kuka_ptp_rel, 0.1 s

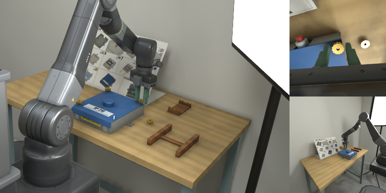R joints -8 44 79 0 58 -162, 601 13 73, -1 0 -100, -16 -99 0, 34. Torso joints 467. Base. Camera -607 -710 716, 79 46 -41, 54 -84 9

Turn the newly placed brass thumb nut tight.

GRIP(0.0)
